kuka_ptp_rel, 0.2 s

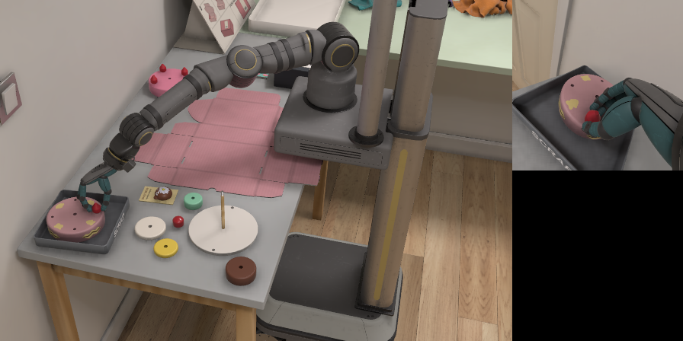R joints -32 87 52 32 -73 35 59, 537 503 54, -10 32 -94, 96 29 0, 20, tips 13 23 104, 17 55 105, 3 56 105. Torso joints 577. Base. Camera -126 1564 1120, 19 -76 -62, -97 -25 1

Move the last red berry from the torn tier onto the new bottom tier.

PTP_REL {A1 0.04, A2 -0.10, A3 -0.02, A4 0.14, A5 -0.03, A6 0.02, A7 0.09}
GRIP(13.9)
SET_thumb({thumb_x 0.1, thumb_y 1.7, thumb_z 0.2})
SET_index({index_x 0.0, index_y -1.8, index_z 0.0})
SET_middle({middle_x 0.0, middle_y -2.1, middle_z 0.0})
